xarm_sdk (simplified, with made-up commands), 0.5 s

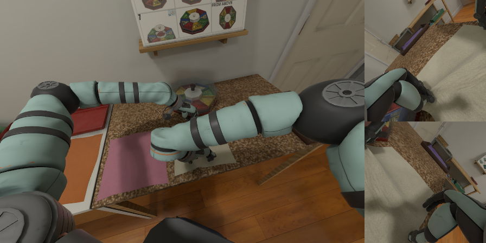R 390 68 831, -1 2 -100, 53 -85 -2, 54, tips 13 6 104, 18 72 105, 4 73 106. L 559 157 831, 0 -1 -100, -53 85 0, 0, tips 9 -41 99, 16 -29 100, 4 -50 104. Base. Head 20 36. Camera 202 32 1265, 60 28 -75, 33 -94 -8
right.set_servo_cartesian([389.8, 68.5, 831.3, -178.7, 0.0, 32.1])
right.set_gripper_position(570)
right.move_thumb(12.7, 6.1, 104.5)
right.move_index(17.5, 72.5, 105.1)
right.move_middle(3.7, 72.9, 105.5)
left.set_servo_cartesian([559.2, 157.0, 831.5, -179.8, -0.3, -148.3])
left.set_gripper_position(0)
left.move_thumb(9.5, -41.1, 99.2)
left.move_index(16.2, -29.3, 99.7)
left.move_middle(3.9, -50.3, 103.6)
base.move(0.0, 0.0, 0.0)
head.move(20.1, 35.6)

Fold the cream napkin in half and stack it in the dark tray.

right.set_servo_cartesian([395.6, 58.6, 817.2, -179.8, -0.2, 32.1])
right.set_gripper_position(564)
right.move_thumb(12.8, 6.2, 104.5)
right.move_index(17.5, 71.9, 105.3)
right.move_middle(3.7, 72.3, 104.7)
left.move_thumb(16.1, -57.7, 90.0)
left.move_index(14.6, -18.6, 92.6)
left.move_middle(4.1, -42.4, 100.1)
